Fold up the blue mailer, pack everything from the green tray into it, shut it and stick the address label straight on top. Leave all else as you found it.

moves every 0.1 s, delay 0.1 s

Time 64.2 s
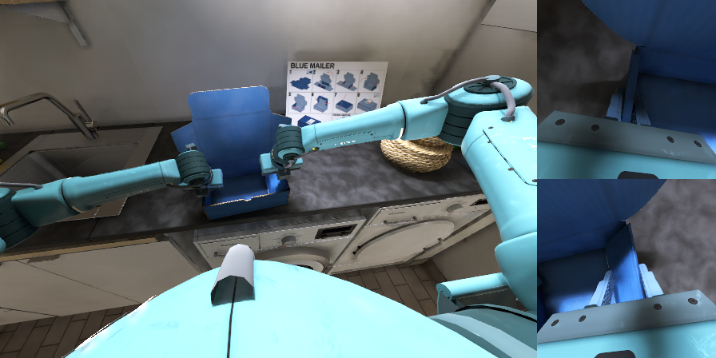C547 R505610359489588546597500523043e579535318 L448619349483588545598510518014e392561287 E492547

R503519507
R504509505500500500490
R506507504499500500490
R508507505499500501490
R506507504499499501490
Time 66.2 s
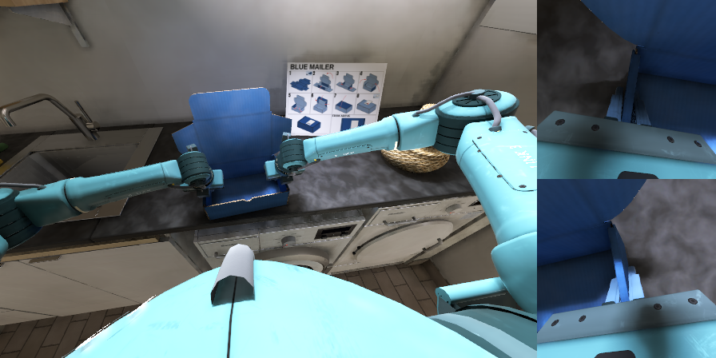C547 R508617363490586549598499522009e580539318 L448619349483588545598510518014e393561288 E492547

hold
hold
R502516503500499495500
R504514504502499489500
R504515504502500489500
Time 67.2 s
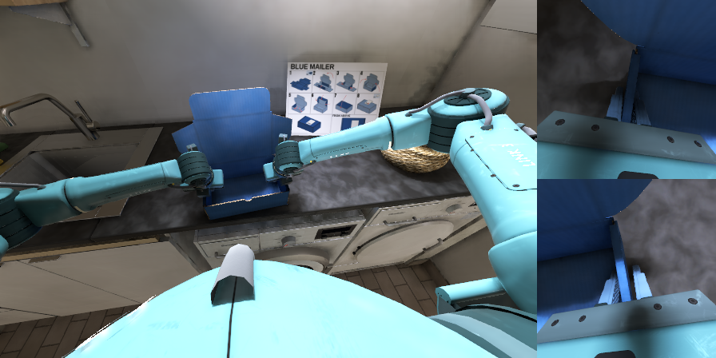C547 R509618362496586550597490524024e577539319 L448619349483588545598510518014e393561288 E492547

hold
hold
hold
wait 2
R502520505502502498515 L494519499503497503514
L493519497503495503500
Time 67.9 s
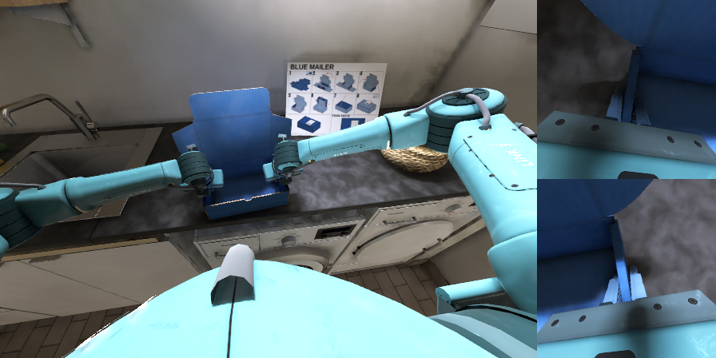C547 R509618362496587549596490524013e577539319 L448619349483588545598510518014e393561288 E492547

R502519505 L494519496
R502518505503502499489 L495516496502498503504
R499513505502502505500 L497498493502499502500
R497507504500502510473 L500478489502500500503
R498506504501501509500 L503460486502500496500
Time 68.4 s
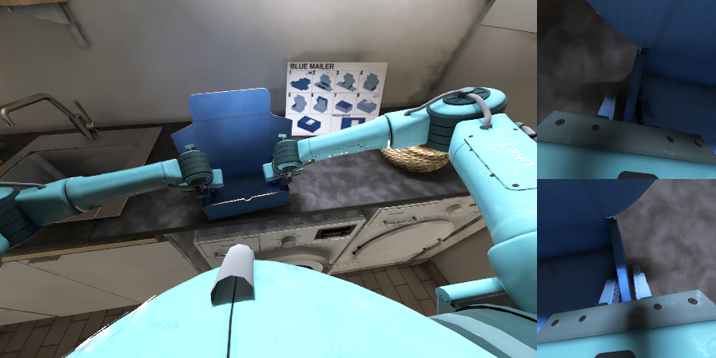C547 R509618361495588548597493524018e578539318 L447618347480588543597512522030e393561287 E492547

R500506504502501504500 L504453484499500492500
L492460480497500491500
R502506503 L477469478498500493500
R507503504 L462480477499499497500
R519500507 L451486477
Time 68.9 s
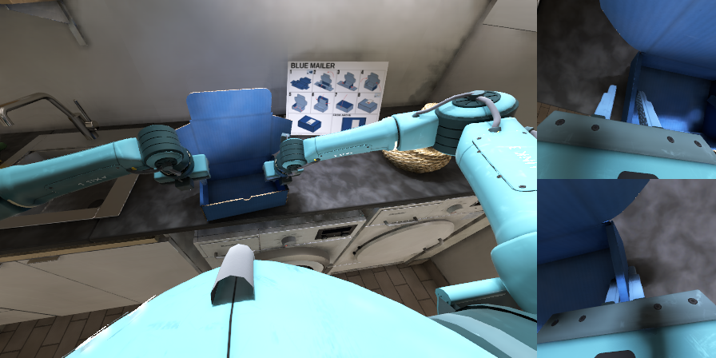C547 R506618360486588546597502525009e581540316 L445599337491591541598500522035e383553280 E492547

R519499504 L453491479500500500500
R525499505 L456493481
R532500505 L472496487
R538500506501501501500 L490500495500500500500
R542501507e529495483
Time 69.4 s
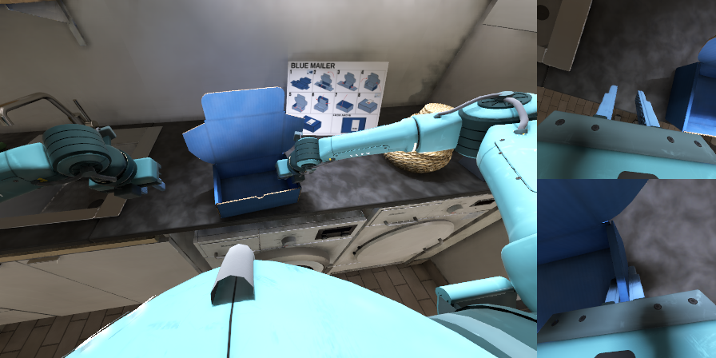C547 R519618363489587549597499523009e590539312 L423593327491591541597500523033e369547258 E492547

R542501507
R542501507500501500500
R541501506
R542500507
R542501507501502501500
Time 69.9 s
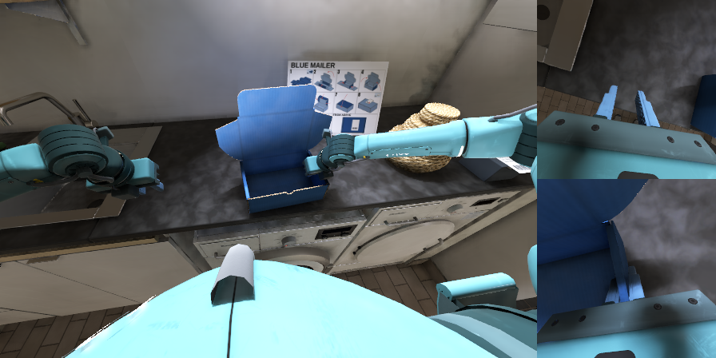C547 R541617366490587548598500521009e604536302 L422593327491591541597500523033e369547258 E492547

R541501507
R541501506
R542501507
R542501507501501500500e514497482
R542501507 L500500500
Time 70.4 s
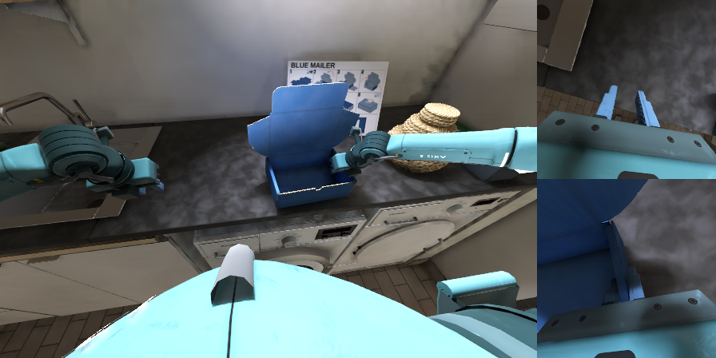C547 R561617368490587549598500519009e615537291 L422593327491591541597500523033e369547258 E492547

R541501507500501500500
R537501506
R529501505501501500500
R520502504
R512504503501500500519
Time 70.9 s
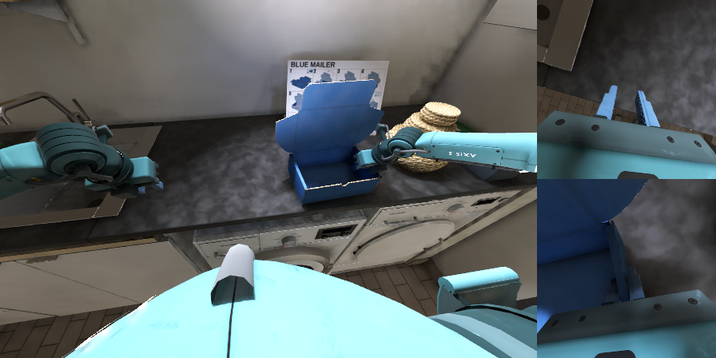C547 R583617371491587549598500518009e620536284 L422593327491591541597500523033e369547258 E492547

R506504502
R503504500
hold
R501502499
R501489496
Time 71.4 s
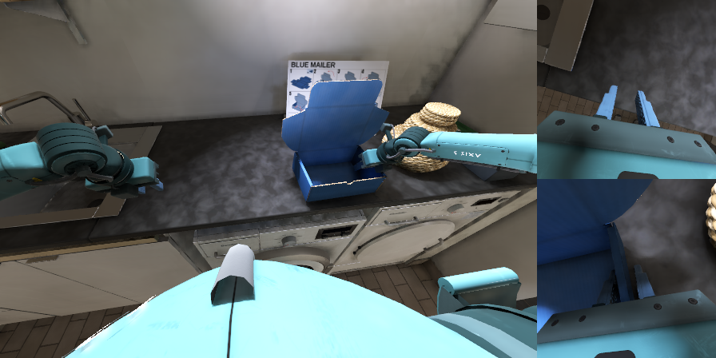C547 R586617372492587549598500518028e620536283 L422593327491591541597500523033e369547258 E492547

R502474493499500500504
R501464490498500500500
R501464486496500499504
R502466484494500499500
R502468484493499499500e504491490
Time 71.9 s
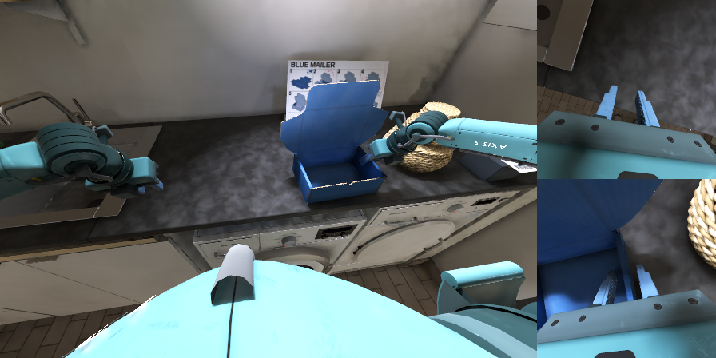C547 R587604367492589546599500517035e624534277 L422593327491591541597500523033e369547258 E492547

R502480489
R500493496498500499500
hold
hold
hold
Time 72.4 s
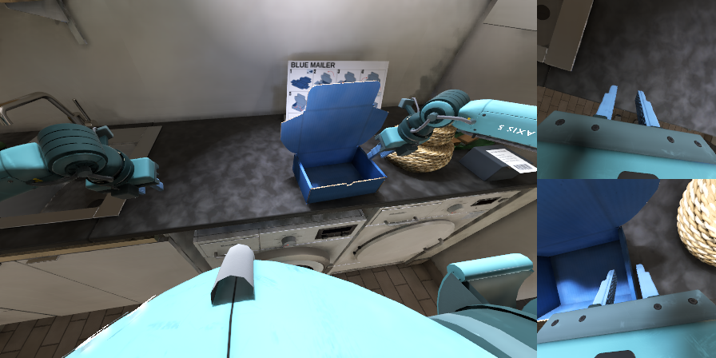C547 R588595363493591540598500518035e625532274 L422593327491591541597500523033e369547258 E492547

hold
R500500499
R501499498 L500499499
hold
R500499499
hold
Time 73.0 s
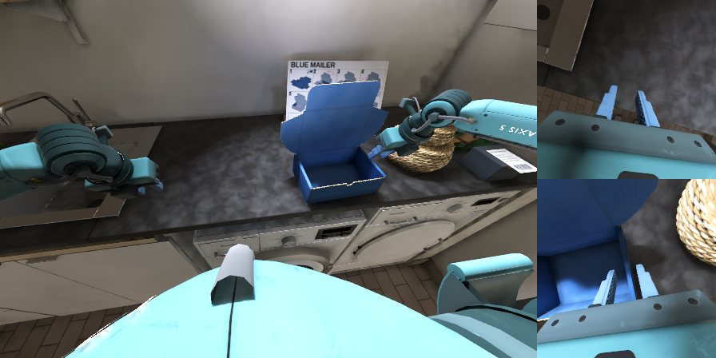C547 R588595362493591540598500517035e625532274 L422593327491591541597500523033e369547258 E492547

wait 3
B500499501
hold
B499498501
R499500499 B499498501
R499500499500501500500 L500500499 B499497502
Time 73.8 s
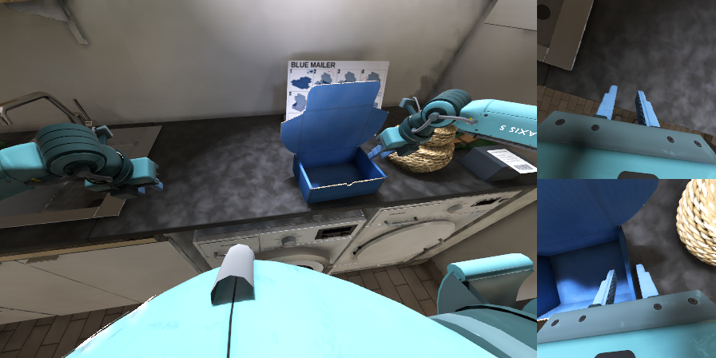C547 R588595362493591540598500517035e625532274 L422593327491591541597500523033e369547257 E492547

R499500499 B499497502
B499497502
R498500499 B499496503
R498500499 B498496504
R498501499500501500500 B498495504
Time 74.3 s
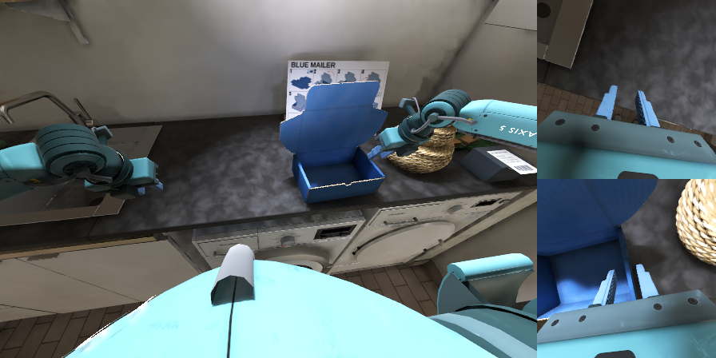C547 R587595362494591540599500516035e625532274 L422593326491591541597500523033e369547257 E492547

B498495503
R498500499500501500500 B498494504
R498500499 B498494504
R498500498500501500500 B498494505
R498500498 B498493505
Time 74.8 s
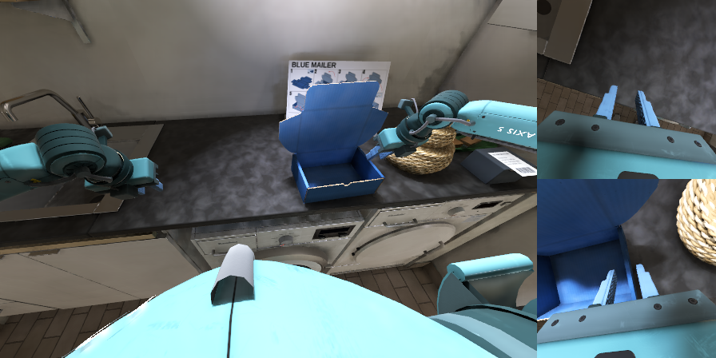C547 R586595361494591540599500515035e625532274 L422593326491591541597500523033e368547257 E492547

R497500498500501500500 B497492506
R497500498500501500500 B497492506
R498500498500502500500 B497492506
R497500498 B497492506
R497500498500501500500 B497491506
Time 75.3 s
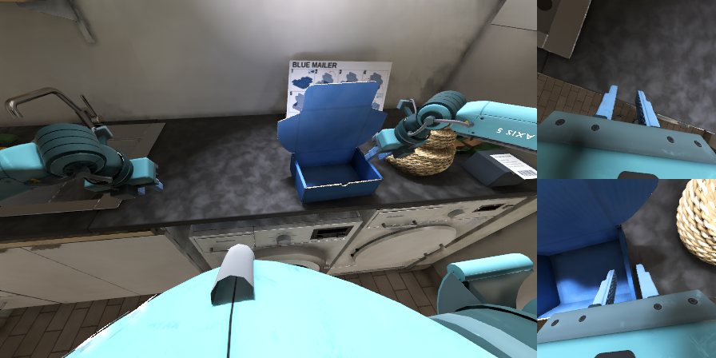C547 R585595360495591540599500513035e625532274 L422593326491591541597500523033e368547258 E492547

R497500498500501500500 B497490507
R497500498500502500500 B496490507
R496500498 B496490508
R496500498500501500500 B496490508
R496500498500502500500 B497489508
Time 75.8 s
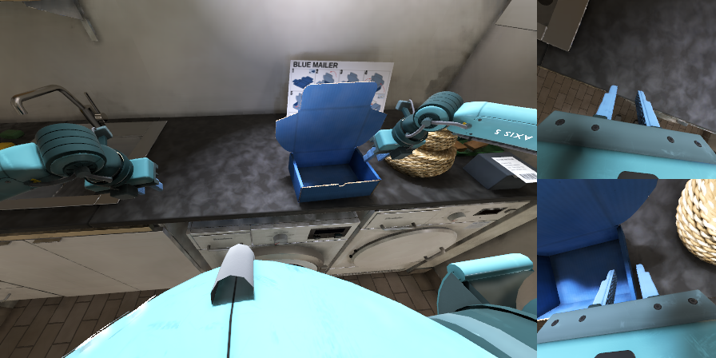C547 R583595359496591540599500510035e625532274 L422593326491591541597500523033e368547257 E492547

R496501498 B496489508
R496500497500501500500 B496488508
R496500497500502500500 B496488509
R496500498 B496488509
R496501498500502500500 B495488509
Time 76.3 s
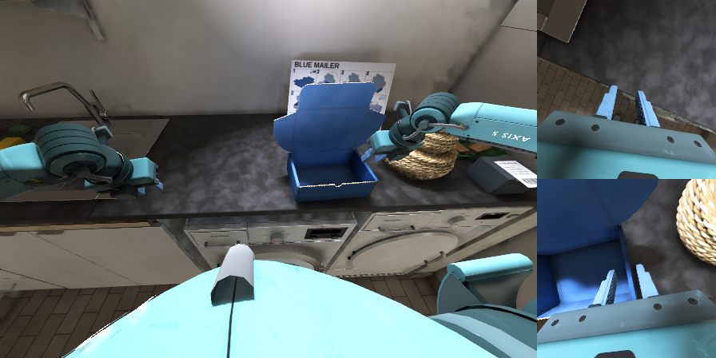C547 R581595358497591541600500507035e625532275 L422593326491591541597500523033e368547258 E492547

R495500497500502500500 B495487509
R495499497500502500500 B495486510
R496500498 B496486510
R495501498500502501500 B496486510
R494500497 B495486510
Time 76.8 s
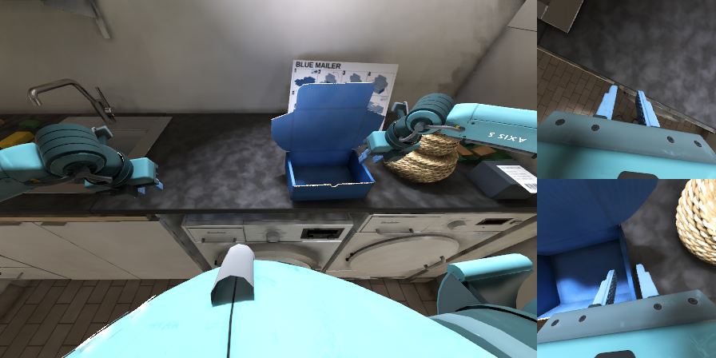C547 R578595357499591541600500504035e624532275 L422593326491591541597500523033e368547258 E492547

R494499497500502500500 B494486511
R496499497500502500500 B495486511
R495500498500502500500 B495485511
R495501498499502500500 B495484511
R495501497499503500500 B495484511
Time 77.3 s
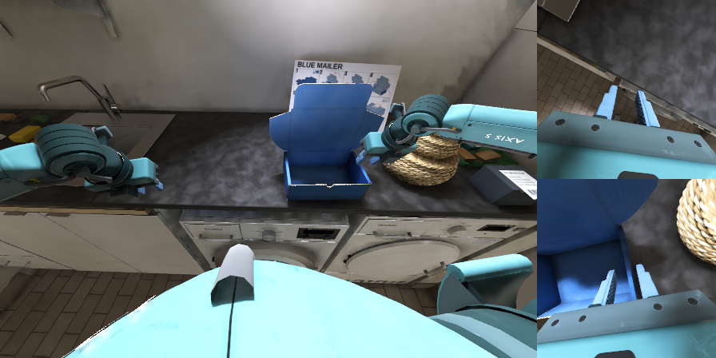C547 R576595356500591541600500500035e624531276 L422593326491591541597500523033e369547257 E492547

R494500497500503500500 B495485511
R493500498 B494485512
R494499498500502500500 B494484512
R495499497500503500500 B494484512
R495500497 B494483512
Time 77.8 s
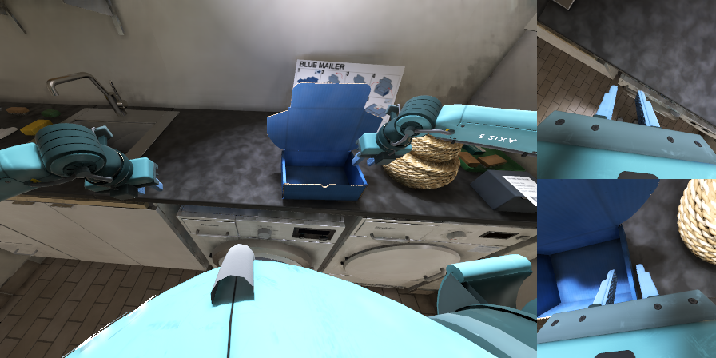C547 R573595354502591540600500496035e623531278 L422593326491591541597500523033e369547257 E492547

R494501498500502500500 B494483512
R493500498500503500500 B495483512
R493500498 B495484512
R494500498500502500500 B494484512
R494500497500503500500 B494483512
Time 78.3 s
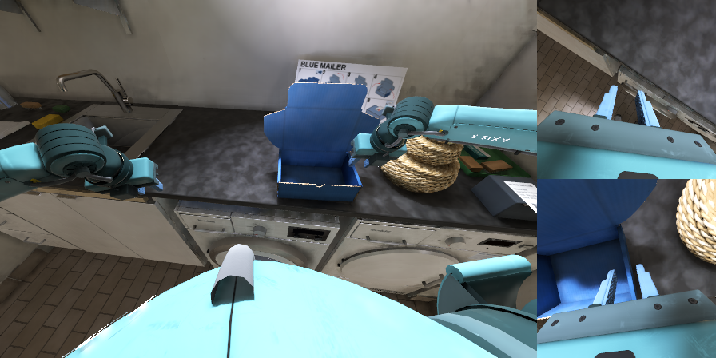C547 R569595353503591540600500492035e621530280 L422593326491591541597500523033e368547257 E492547

R494500497500503500500 B494483512
R494501498500502500500 B494483513
R493501498500502500500 B494483513
R493500498500502500500 B494482513
R494500498500503500500 B494482512
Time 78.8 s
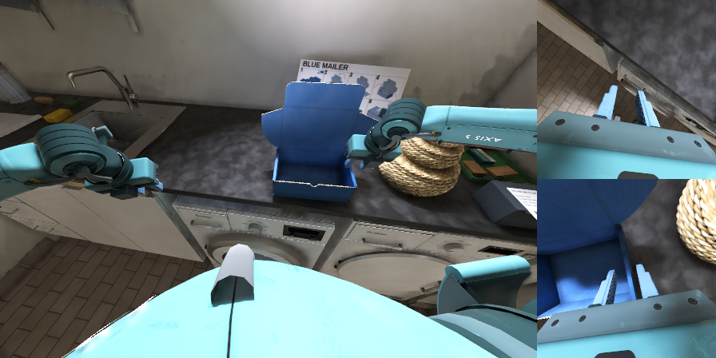C547 R566595352505591540599500487035e620529283 L422593326491591541597500523033e369547257 E492547

R494500498 B494483513
R493500498500502500500 B494483513
R493499498500503500500 B494483513
R493500498500503500500e494494507 B494482512
R494500499500503500500 B494482512
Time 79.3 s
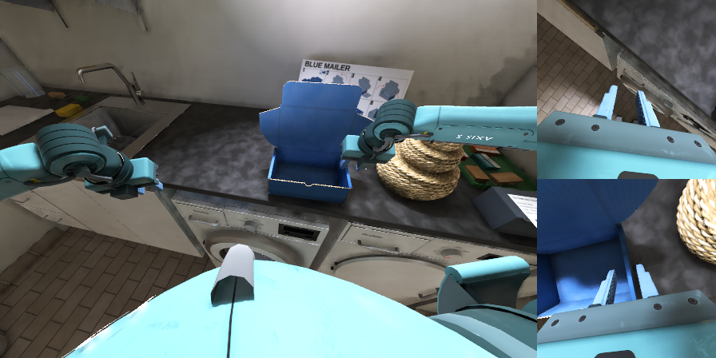C547 R562595351507591540598500482035e618528286 L422593326491591541597500523033e369547257 E492547

R493500499 B494482513
R493500498499502500500 B494483513
R493500498499503500500 B494483513
R494500499500503500500 B494483512
R493500499500502500500 B494483513
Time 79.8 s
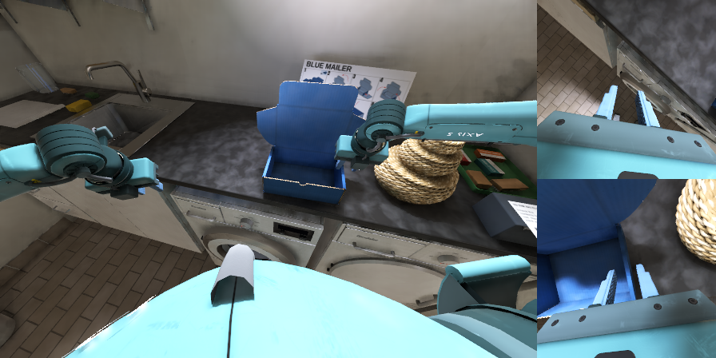C547 R559595350509592539597500478035e615527289 L422593326491591541597500523033e368547257 E492547

R494500499500502500500 B494483513
R493500499500503500500 B494483513
R493500499 B494483512
R494500498500502500500 B494483512
R494500499500502500500 B494483512
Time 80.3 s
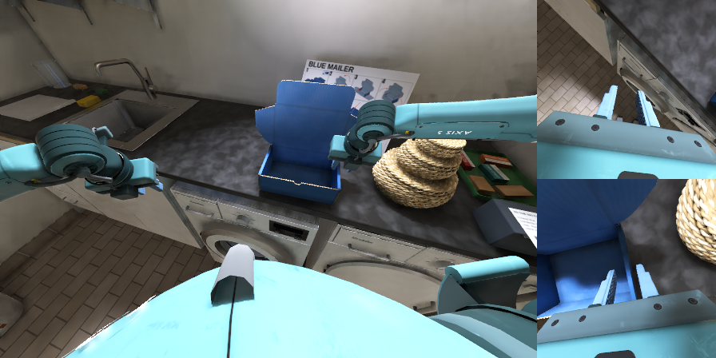C547 R555595350511591539596500473035e613526292 L422593326491591541597500523033e368547257 E492547

R493500499500503500500 B494483512
R494500499500503500500 B495484512
R494500499500502500500 B495484512
R494500500500502500500 B495484512
R494500500500502500500 B494484511
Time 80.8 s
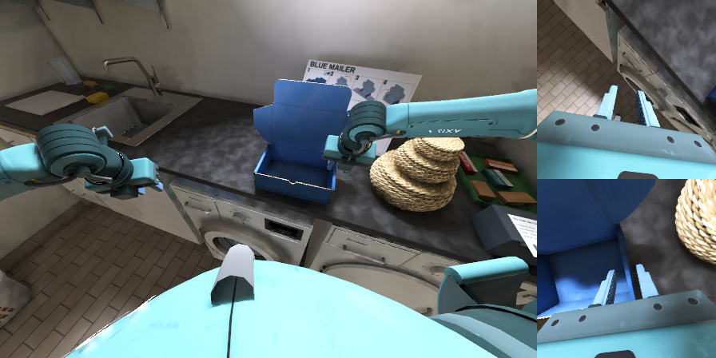C547 R552595349513591539595500469035e610525295 L422593326491591541597500523033e368547257 E492547

R494500499500502500500 B494485511
R493500499500502500500 B494485511
R494500499500503500500 B495485511
R495501500 B495485511
R495501500500502500500 B495485511
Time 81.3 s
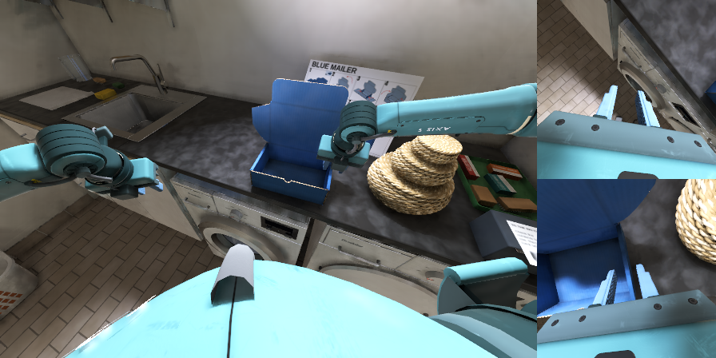C547 R548595349514591538594500465035e607524298 L422593326491591541597500523033e369547258 E492547

R494500500500502500500 B495486510
R494499499500502500500 B495486510
R494500500500502500500 B495486510
R495500500500502501500 B496486510
R495500500500502500500 B496487510
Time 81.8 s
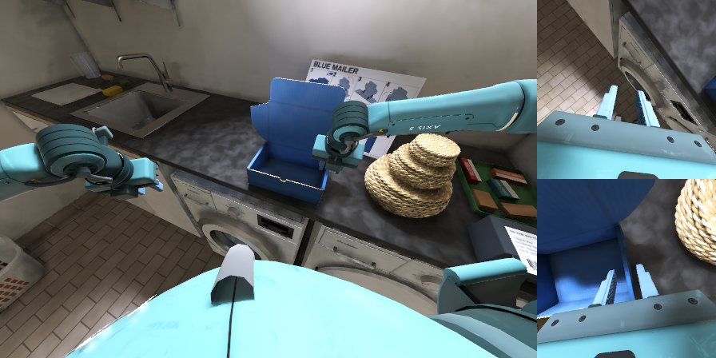C547 R545595349516591538592500462035e604524301 L422593326491591541597500523033e369547257 E492547

R495500500500502500500 B496487510
R495500500 B495488509
R495500499500502500500 B495488509
R495500499 B496488509
R495500500500502500500 B496488508
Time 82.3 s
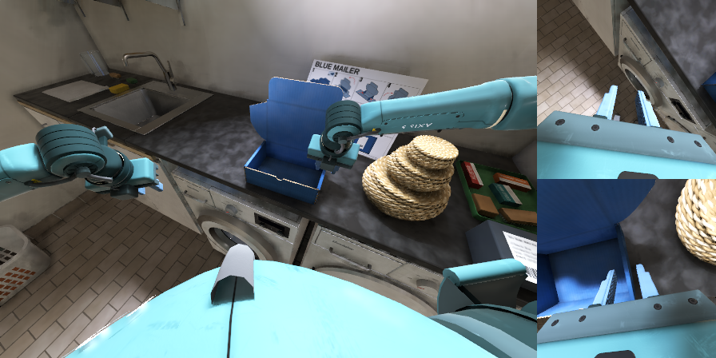C547 R543595349517591537591500459035e601524303 L422593326491591541597500523033e368547257 E492547

R496501501 B496489508
R496500500500501500500 B496489508
R496499500500501500500 B497489508
R496500501500502500500 B497490507
R497501501 B496491507
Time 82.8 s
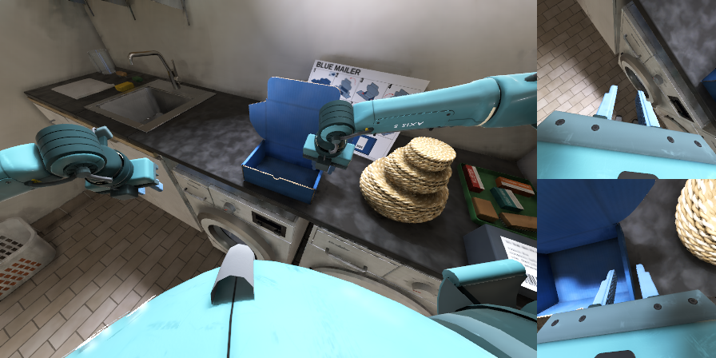C547 R540595349518591537590500456035e599524305 L422593326491591541597500523033e369547258 E492547

R496500500500501500500 B496491507
R496499499500501500500 B497491507
R497500500 B497491506
R497501501500502500500 B497492506
R497500500 B497492505
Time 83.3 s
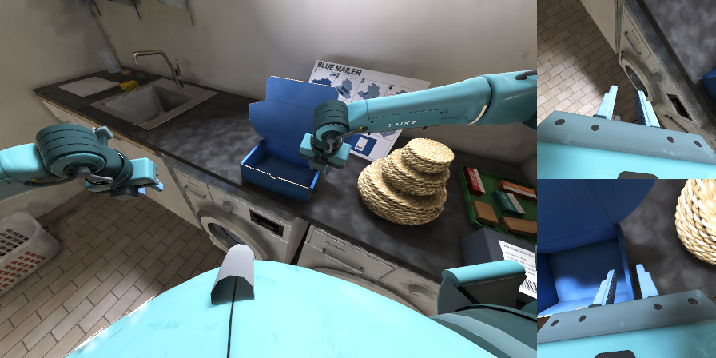C547 R538595349519591536589500454035e597523306 L422593326491591541597500523033e368547257 E492547

R496499500500501500500 B498493505
B498493505
R498500501500501500500 B498494505
R497500500 B498494505
R497500499500501500500 B498494504
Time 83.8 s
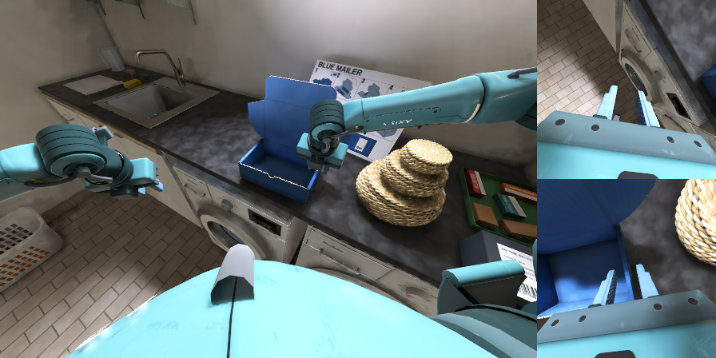C547 R537595349520591536588500452035e595523307 L422593326491591541597500523033e368547257 E492547

R498500500 B498495504
B498495503
R498500500500501500500 B498496503
B499496503
R499500500 B499497503
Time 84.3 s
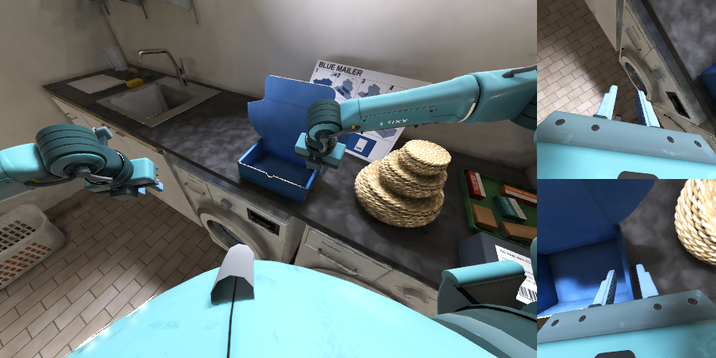C547 R536595349520591535587500451035e594523308 L422593326491591541597500523033e368547257 E492547

R499500501 B499497502
R499500500
B499498501
R499501500
hold
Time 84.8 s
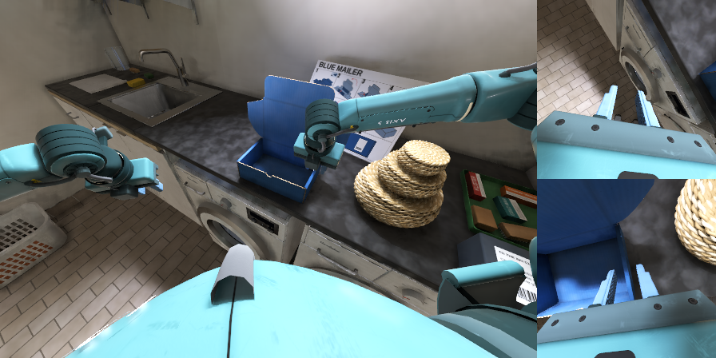C547 R535595349520591535587500451035e593523308 L422593326491591541597500523033e368547257 E492547

hold
hold
hold
hold
E491499
E468497
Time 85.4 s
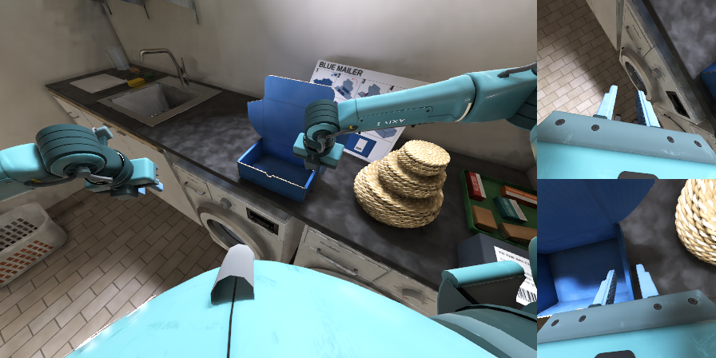C547 R535595349520591535587500451035e593523308 L422593326491591541597500523033e368547257 E492547

E435494
E406492
E391490
E395491
E420493
